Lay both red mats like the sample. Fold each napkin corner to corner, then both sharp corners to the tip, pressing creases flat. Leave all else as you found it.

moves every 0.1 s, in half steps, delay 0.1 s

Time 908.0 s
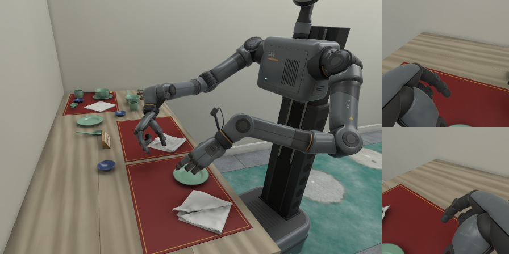C525 R473608438547579459428507431040t517507624i527584625m506544575r487540566e525572545 L503609412453579539556493582032t517487624i526421625m506456572r487459564e629586419

Ri500501500
Lm500500501
B504500495
B512500486
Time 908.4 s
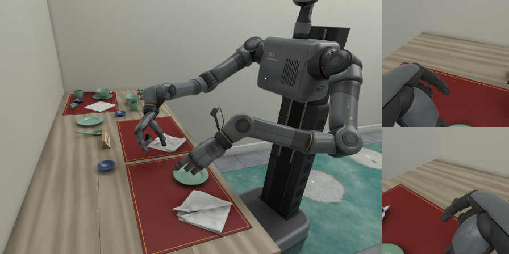C525 R473608438547579459428507431041t516507624i527585625m506544575r487540566e525572545 L503609412453579539556493582040t517492624i527415625m506456575r487459566e629587419

B521499473
R494506501 L493504499 B531499462
R493506504 L492504502499502498500 B539498454
B547498446
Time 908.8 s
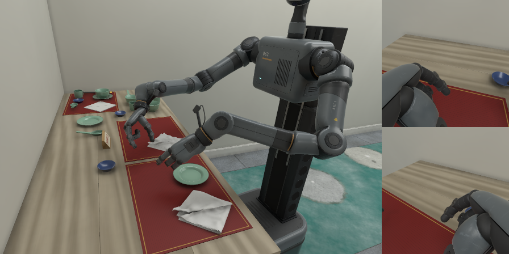C525 R456608448542579455422507438041t516507624i527585625m506544575r487540566e520572549 L484609419456579543564493577040t517493624i527415625m506456575r487459566e614587416

R496502502 B553497437
L496500502 B558497431
L497500504 B562496425
R497500504 B564495422
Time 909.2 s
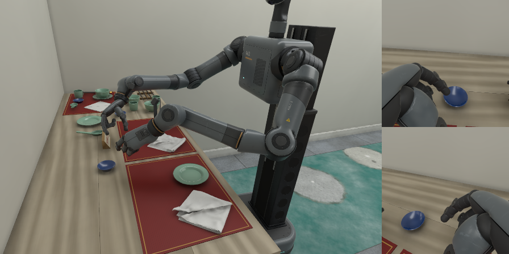C525 R423608473533579448411507454041t516507624i527585625m506544575r487540566e506572559 L444609439466579551578493562040t517493624i527415625m506456575r487459566e573586411

B564495421
R502498504500502500500 B563495425
R503498501 B560496429
B556496433
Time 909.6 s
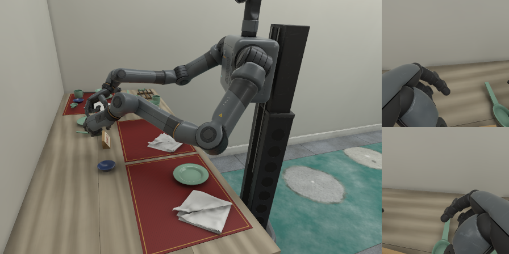C525 R391608513520579441403507477041t516507624i527585625m506544575r487540566e492573576 L404609475480579557590493542040t517493624i527415625m506456575r487459566e522586416

R502498499 B551497439
B544497447
B537498457
R504496498 B528498467
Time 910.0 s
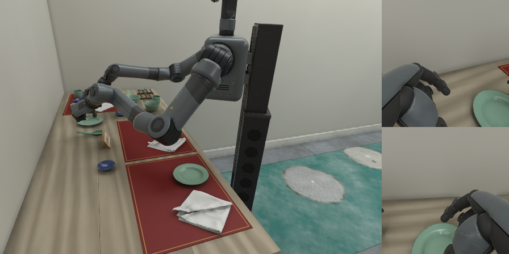C525 R373608547509579439400507495041t516507624i527585625m506544575r487540566e484573592 L379610507490580560597493525040t517493624i527415625m506456575r487459566e483586429

R503496496 L503496496 B518499480
R504496494 L504496494 B509499490
R504496494501498502500 L505496493
hold
